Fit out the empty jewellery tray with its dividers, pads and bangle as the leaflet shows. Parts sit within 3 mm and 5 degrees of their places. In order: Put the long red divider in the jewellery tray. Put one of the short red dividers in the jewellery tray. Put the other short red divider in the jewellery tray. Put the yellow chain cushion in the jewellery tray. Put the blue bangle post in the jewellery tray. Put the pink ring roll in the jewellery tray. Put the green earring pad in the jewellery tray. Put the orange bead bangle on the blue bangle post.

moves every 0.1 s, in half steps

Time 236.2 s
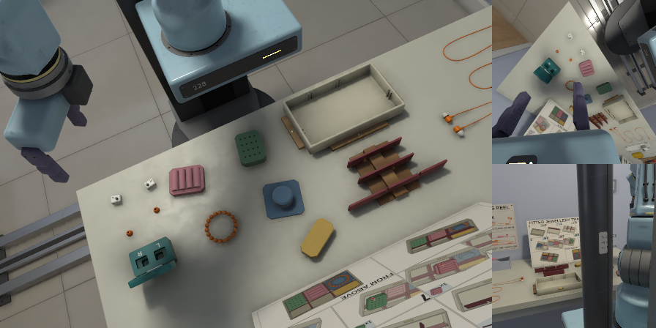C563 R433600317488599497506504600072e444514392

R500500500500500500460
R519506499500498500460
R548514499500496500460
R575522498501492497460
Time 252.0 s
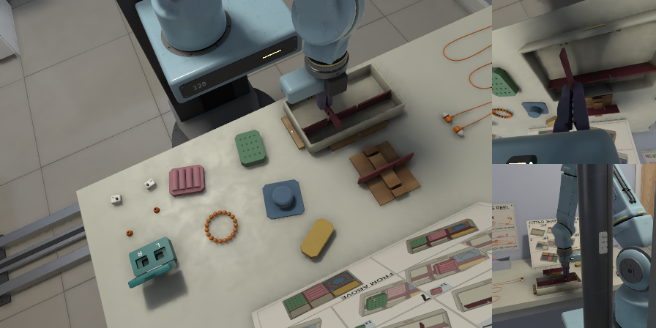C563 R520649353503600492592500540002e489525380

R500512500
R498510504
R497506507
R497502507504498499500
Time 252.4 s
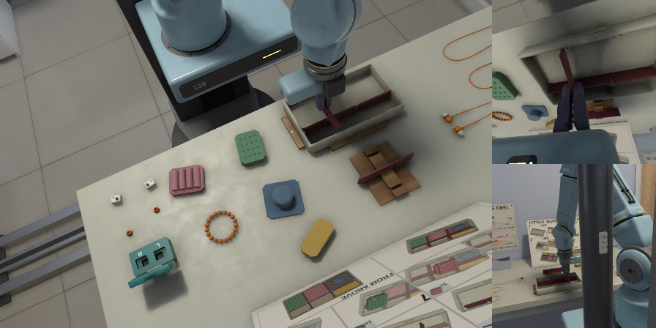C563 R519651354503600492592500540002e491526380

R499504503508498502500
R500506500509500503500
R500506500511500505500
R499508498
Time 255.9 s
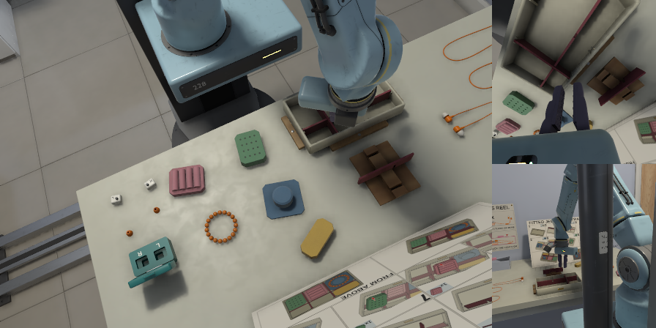C563 R528645341504599514596500473015e489530370

R532500450514568493500
R530502448513568491500
R534502446511570491500
R535504445509568489500
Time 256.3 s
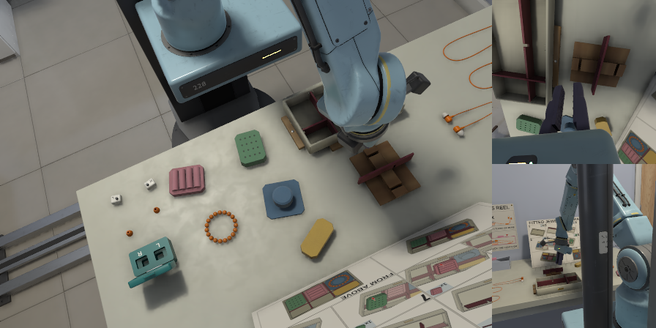C563 R535645330519597518569500428015e490535363

R535506448507558488500
R530510451505544489500
R520508469503526493500
hold
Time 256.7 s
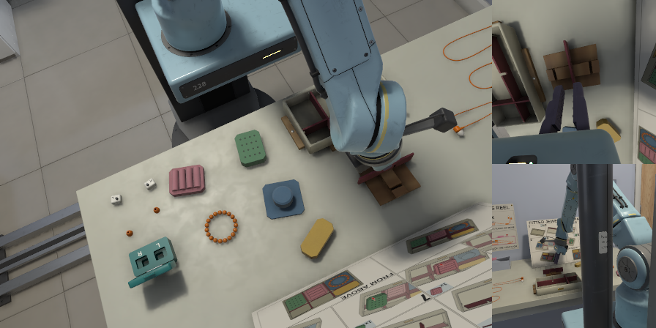C563 R541647320530594514541500409015e492539359

hold
hold
R509522506
R518542509502500499500
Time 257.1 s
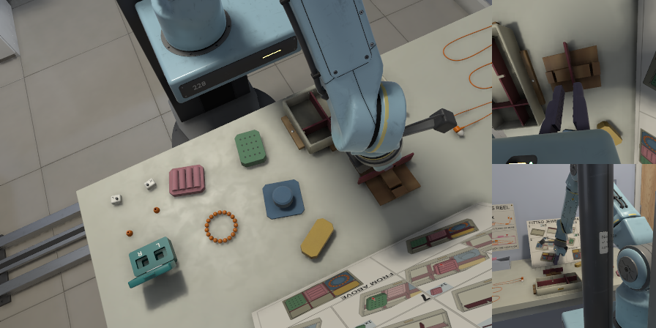C563 R542650321531594514541500409015e493540358

R518548509
R512536507
R506522506499500498500
R501510504
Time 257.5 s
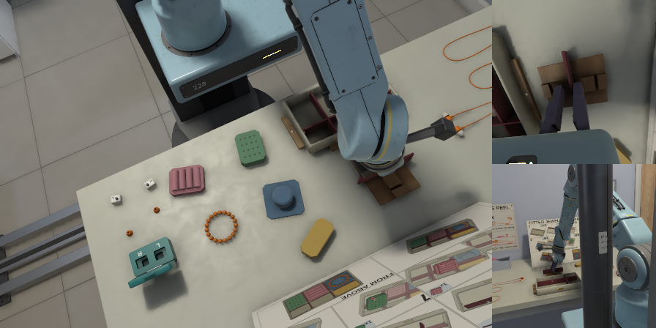C563 R545657323532594514541500409015e496545355

hold
hold
hold
R500500500500500500485
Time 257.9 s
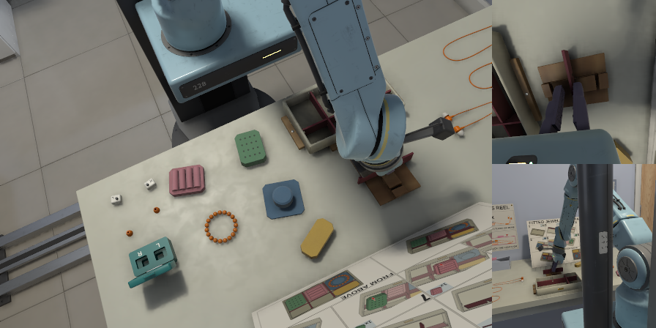C563 R545657323532594514541500409015e495545354

hold
hold
hold
hold
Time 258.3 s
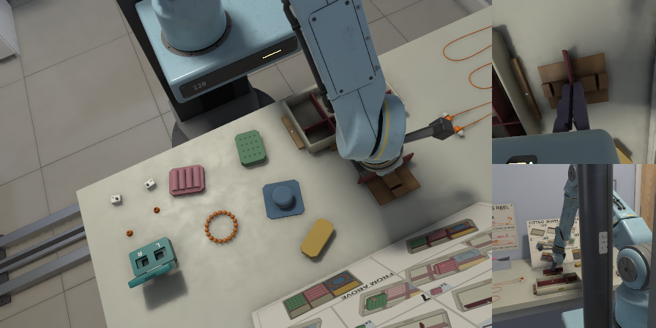C563 R545657323532594514541500409002e495545354

hold
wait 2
R499468503500502500500
R498438508500510500500
R494436528500534500500
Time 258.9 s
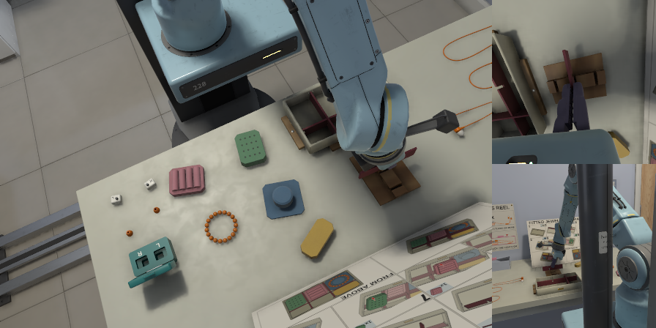C563 R544650324532594513538499407002e494540359

R491458544501560497500
R488476554501572494500
R485486556501574494500
R486494555499572496500
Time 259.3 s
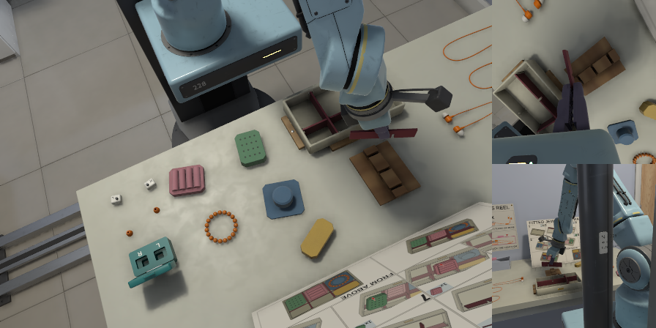C563 R542643334537593496489500401002e491530372

R486498555499572496500
R485502549499568498500
R482502548499566498500e472488502
R484502552498566497500e479492497
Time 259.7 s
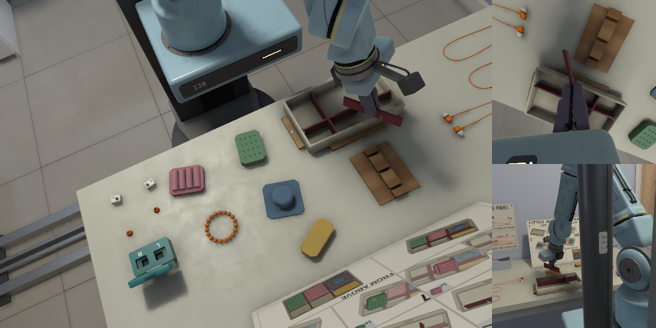C563 R538643346532592476441500419002e487525378

R481504554498570497500
R483514554496564498500
R483522550497552499500
R489520534499534498500
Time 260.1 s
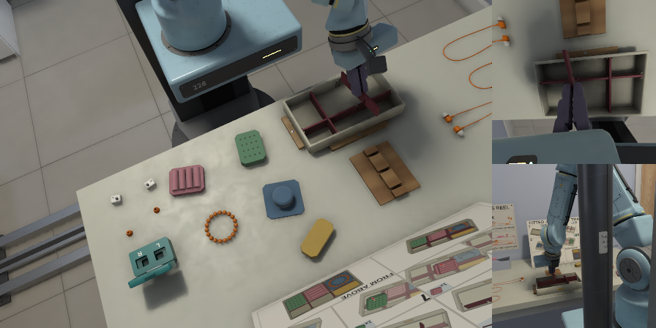C563 R535645356521590463413500450002e491525381

R496510515500516500500
hold
hold
hold
R499502498
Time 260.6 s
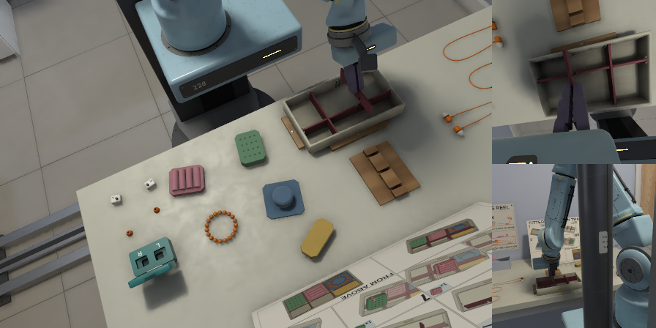C563 R534647359517590461408500461002e493526382

R498506497500498500500
R498510497
R499512498
R499510503
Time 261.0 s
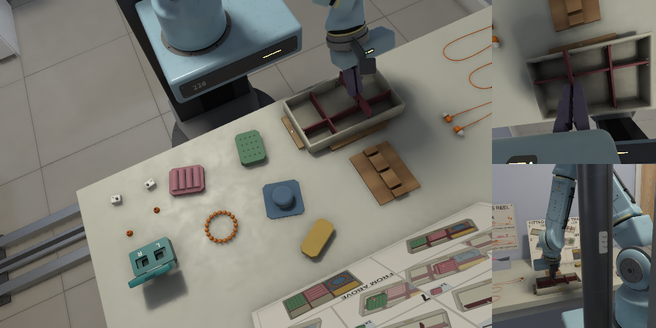C563 R533649358517590461408500460002e494527380

R497506507
R497506507504500502500
R498508504511500505500
R500510500513500506500
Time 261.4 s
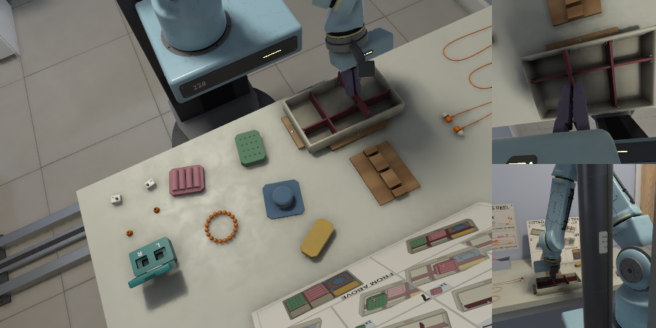C563 R533651359515592464408499460002e494528379

R502512499509500503500
R503512498
R501510497
R499508498
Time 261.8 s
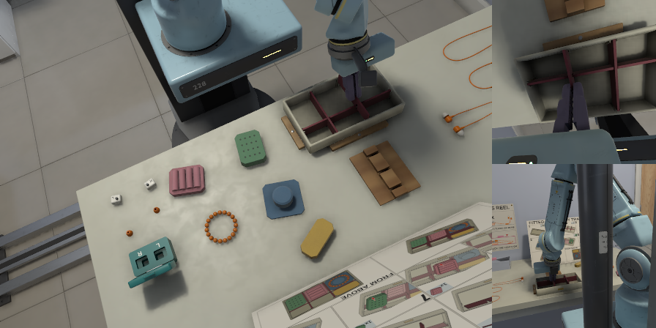C563 R533653359514594468408500460002e496529377

R500508500
R502508499
R502510499
R500510500
